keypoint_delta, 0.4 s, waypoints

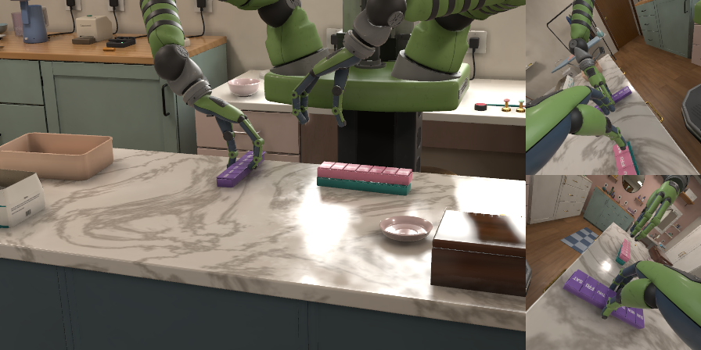R -83 515 1644, 7 99 -11, 91 -11 -40, 39, tips 21 35 146, 24 88 146, 6 90 143. L 132 409 1587, 0 100 0, 94 0 -35, 63, tips 19 -26 147, 23 -104 144, 6 -104 144. Camera 540, -1 31 95, 100 3 0

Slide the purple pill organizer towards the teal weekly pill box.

R500502500505500497496501501t499500500i499501500m500501500 L500500500t500500500m500500500
